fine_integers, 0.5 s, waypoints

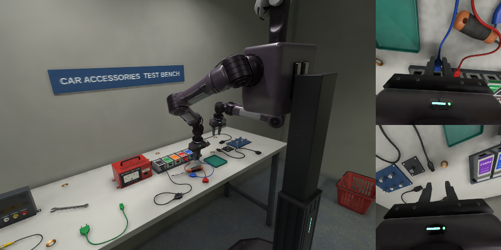R 519 -87 153, 23 -6 -97, 26 97 0, 34. L 484 126 40, 13 1 -99, -4 100 0, 18. Base. Camera -402 769 610, 80 -53 -29, -57 -82 -5
51882,-8737,15254,3824,28783,-488,3393,48406,12613,3956,-554,30059,91,1793,0,0,0

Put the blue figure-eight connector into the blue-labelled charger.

51878,-8722,15253,3822,28783,-496,3393,48631,12680,3982,-556,30060,94,0,6,27,1
